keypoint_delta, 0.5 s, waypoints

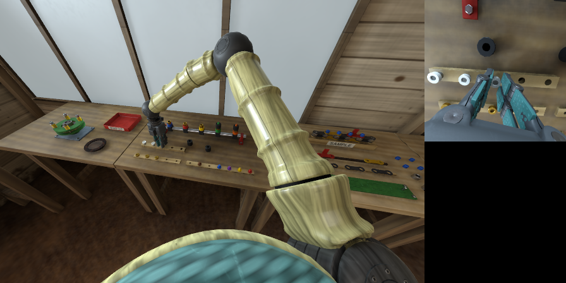R -303 618 646, 0 100 0, 92 0 -39, 19. Head -22 43. Camera 666, 0 69 73, 100 0 0

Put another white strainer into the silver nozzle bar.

R516441507503499497495499502
